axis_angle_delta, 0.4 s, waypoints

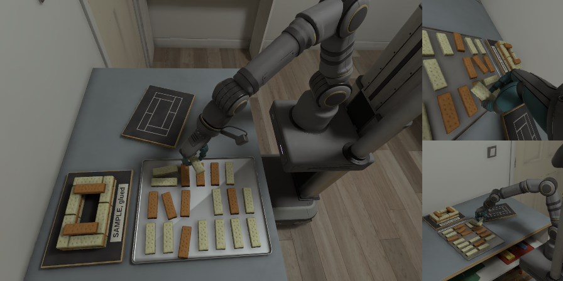R 492 222 77, -7 -3 -100, 90 42 -8, 10, tips 13 24 104, 13 56 105, 6 37 54. Base. Camera 498 519 631, -8 -55 -83, -100 6 6

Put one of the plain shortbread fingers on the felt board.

position: 4.0 -7.5 0.7; rotation: 0.00 0.02 1.00 21.4; gripper: 0.0; thumb: 0.0 0.8 -0.2; index: 0.1 -0.8 -0.2; middle: 0.0 0.1 -0.1
base: 0.0 0.0 0.0
